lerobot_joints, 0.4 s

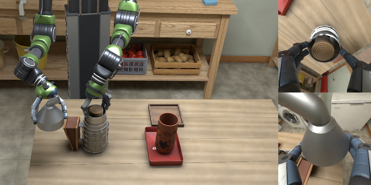R joints 17 16 85 60 -72 43, 731 -289 1115, 85 3 -53, 4 -100 0, 101, tips 0 -59 146, 12 59 147, -12 59 147. L joints -24 44 53 24 -66 140, 697 -98 1096, -1 1 -100, 49 -87 -1, 79, tips 0 48 145, 12 -48 146, -12 -48 146. Torso joints 816. Base. Camera 1987 -339 2220, -75 25 -61, 26 96 8
{"right_j1.pos": 17.5, "right_j2.pos": 15.8, "right_j3.pos": 85.1, "right_j4.pos": 60.3, "right_j5.pos": -71.7, "right_j6.pos": 43.2, "right_grip.pos": 80, "right_thumb_x.pos": 0.0, "right_thumb_y.pos": -59.1, "right_thumb_z.pos": 145.7, "right_index_x.pos": 11.5, "right_index_y.pos": 59.0, "right_index_z.pos": 147.2, "right_middle_x.pos": -11.5, "right_middle_y.pos": 59.0, "right_middle_z.pos": 147.0, "left_j1.pos": -24.0, "left_j2.pos": 44.4, "left_j3.pos": 53.0, "left_j4.pos": 24.4, "left_j5.pos": -65.7, "left_j6.pos": 139.8, "left_grip.pos": 63, "left_thumb_x.pos": 0.0, "left_thumb_y.pos": 48.0, "left_thumb_z.pos": 144.8, "left_index_x.pos": 11.5, "left_index_y.pos": -48.3, "left_index_z.pos": 146.5, "left_middle_x.pos": -11.5, "left_middle_y.pos": -48.4, "left_middle_z.pos": 146.5, "t1.pos": 815.8, "forward.pos": 0.0, "left.pos": 0.0, "turn_left.pos": 0.0}

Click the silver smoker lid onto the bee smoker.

{"right_j1.pos": 17.5, "right_j2.pos": 15.8, "right_j3.pos": 85.2, "right_j4.pos": 60.3, "right_j5.pos": -71.7, "right_j6.pos": 43.2, "right_grip.pos": 68, "right_thumb_x.pos": 0.0, "right_thumb_y.pos": -31.8, "right_thumb_z.pos": 146.1, "right_index_x.pos": 11.5, "right_index_y.pos": 33.3, "right_index_z.pos": 148.2, "right_middle_x.pos": -11.5, "right_middle_y.pos": 32.3, "right_middle_z.pos": 147.9, "left_j1.pos": -24.1, "left_j2.pos": 44.2, "left_j3.pos": 48.3, "left_j4.pos": 25.3, "left_j5.pos": -61.0, "left_j6.pos": 137.5, "left_grip.pos": 51, "left_thumb_x.pos": 0.0, "left_thumb_y.pos": 18.2, "left_thumb_z.pos": 140.8, "left_index_x.pos": 11.5, "left_index_y.pos": -23.2, "left_index_z.pos": 144.4, "left_middle_x.pos": -11.5, "left_middle_y.pos": -23.3, "left_middle_z.pos": 144.4, "t1.pos": 815.9, "forward.pos": 0.0, "left.pos": 0.0, "turn_left.pos": 0.0}
